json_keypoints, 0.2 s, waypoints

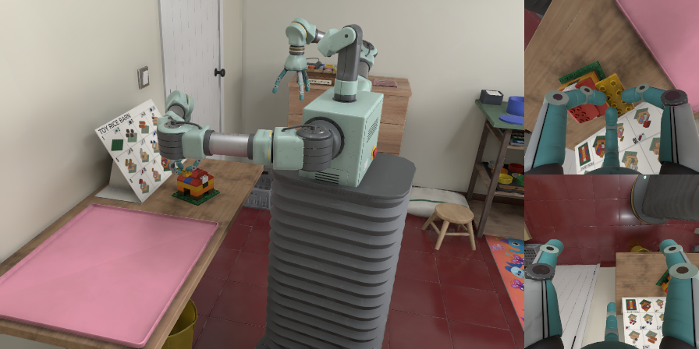R 327 -429 331, 0 0 -100, 35 94 0, 142, tips 0 -82 147, 71 41 147, -71 41 147. L 544 68 134, 0 1 -100, 5 100 1, 22, tips 0 24 133, 15 -9 133, -14 -8 133. Base. Camera -251 1230 777, 36 -83 -42, -91 -41 3
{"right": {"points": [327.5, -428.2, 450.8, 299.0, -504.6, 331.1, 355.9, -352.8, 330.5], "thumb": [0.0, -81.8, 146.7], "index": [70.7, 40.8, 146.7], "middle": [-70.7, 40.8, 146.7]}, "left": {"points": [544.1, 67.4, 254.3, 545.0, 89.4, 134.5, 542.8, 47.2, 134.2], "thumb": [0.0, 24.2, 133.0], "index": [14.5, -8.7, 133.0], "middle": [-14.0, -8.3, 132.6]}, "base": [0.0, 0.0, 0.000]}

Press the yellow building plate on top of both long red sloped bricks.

{"right": {"points": [327.5, -428.1, 450.9, 298.9, -504.4, 331.2, 355.8, -352.6, 330.6]}, "left": {"points": [549.3, -0.5, 252.5, 550.6, 13.2, 132.5, 546.8, -14.2, 132.5], "thumb": [0.0, 19.0, 130.0], "index": [7.5, -3.9, 128.1], "middle": [-8.0, -4.5, 128.6]}, "base": [0.0, 0.1, 0.000]}
